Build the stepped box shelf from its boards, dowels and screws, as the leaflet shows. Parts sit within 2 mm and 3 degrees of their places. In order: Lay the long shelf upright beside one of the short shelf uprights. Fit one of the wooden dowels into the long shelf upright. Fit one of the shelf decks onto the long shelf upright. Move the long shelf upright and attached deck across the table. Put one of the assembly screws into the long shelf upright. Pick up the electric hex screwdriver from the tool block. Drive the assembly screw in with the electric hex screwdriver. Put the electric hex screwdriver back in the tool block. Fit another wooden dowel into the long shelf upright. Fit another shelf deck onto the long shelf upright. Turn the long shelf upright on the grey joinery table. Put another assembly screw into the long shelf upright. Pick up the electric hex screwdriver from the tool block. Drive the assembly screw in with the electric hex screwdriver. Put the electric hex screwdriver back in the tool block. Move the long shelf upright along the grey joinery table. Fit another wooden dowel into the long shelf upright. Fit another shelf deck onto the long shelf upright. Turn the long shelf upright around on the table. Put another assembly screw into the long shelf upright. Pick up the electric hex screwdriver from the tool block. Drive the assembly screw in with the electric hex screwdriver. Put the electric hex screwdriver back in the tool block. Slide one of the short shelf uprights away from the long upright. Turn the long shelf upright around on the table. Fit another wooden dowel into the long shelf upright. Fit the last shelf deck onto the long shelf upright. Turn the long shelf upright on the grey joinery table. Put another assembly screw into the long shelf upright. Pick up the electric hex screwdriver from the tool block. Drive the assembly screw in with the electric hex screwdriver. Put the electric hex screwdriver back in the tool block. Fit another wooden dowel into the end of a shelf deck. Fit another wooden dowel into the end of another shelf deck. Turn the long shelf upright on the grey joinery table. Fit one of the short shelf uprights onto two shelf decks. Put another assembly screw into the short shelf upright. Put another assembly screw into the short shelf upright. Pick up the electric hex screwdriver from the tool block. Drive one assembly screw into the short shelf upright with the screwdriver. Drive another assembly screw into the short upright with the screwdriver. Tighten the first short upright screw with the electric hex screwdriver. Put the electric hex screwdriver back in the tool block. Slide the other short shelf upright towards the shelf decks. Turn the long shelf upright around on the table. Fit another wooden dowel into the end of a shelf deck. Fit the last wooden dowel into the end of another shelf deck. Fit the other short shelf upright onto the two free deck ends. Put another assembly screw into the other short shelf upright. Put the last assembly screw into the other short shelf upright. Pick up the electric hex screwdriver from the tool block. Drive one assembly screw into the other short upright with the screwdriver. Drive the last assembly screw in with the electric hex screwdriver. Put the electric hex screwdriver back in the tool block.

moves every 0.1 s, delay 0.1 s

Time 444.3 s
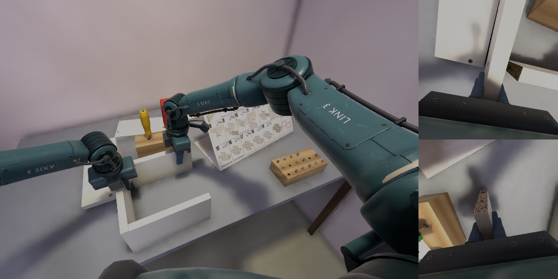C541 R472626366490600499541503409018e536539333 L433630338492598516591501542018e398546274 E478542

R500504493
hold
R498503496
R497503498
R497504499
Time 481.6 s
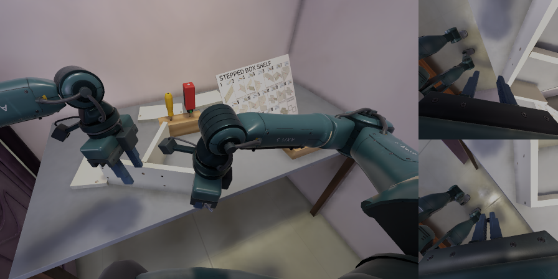C541 R492598309480598502503498600008e574562327 L457591325520598494515503599040e396531272 E478542

R456518485511473498500 L513521544501499487500
R455521488512470498500 L510521535501499490500
R458522492512470497500 L506518524501499493500
R462523495512470496500 L503510512
R466525498513470496500
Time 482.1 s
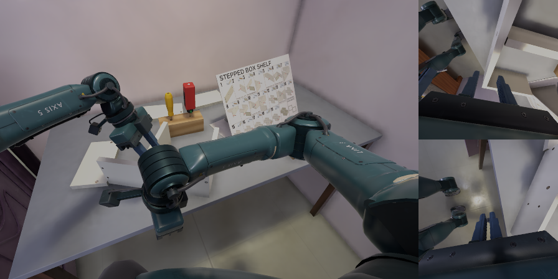C541 R470608302481597512455480587008e548566329 L463600345540591494514500599040e409543281 E478542

R471526500512470495500 L500500500501500500500
R476526501512471493500 L501500500
R482527502512471492500
R488526505513473492500
R493520516517480491500
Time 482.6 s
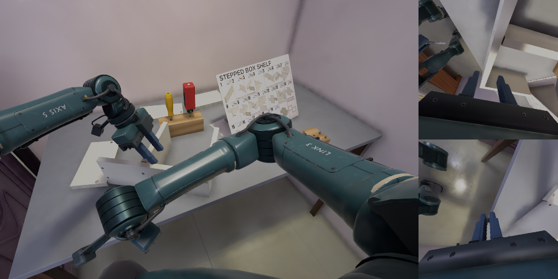C541 R456621301482596523417473549008e531564326 L463601346541591495514499599040e409544281 E478542

R497512529523488492500
R499503542527496494500
R501497548528502496500
R501495542524505497500
R501496530518504498500
